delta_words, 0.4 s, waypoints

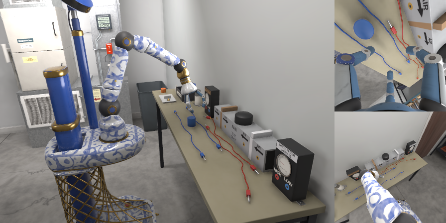R 133 474 1260, 30 93 -21, 51 -34 -79, 80, tips 0 -48 147, 42 24 147, -42 24 147. Base. Camera 610, -2 36 93, 100 5 0

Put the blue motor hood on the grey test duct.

R left 12 down 44 away 68 tipaway 12 cw 20 tipright 5 open 1t500500500i500500500m500500500 B500500500
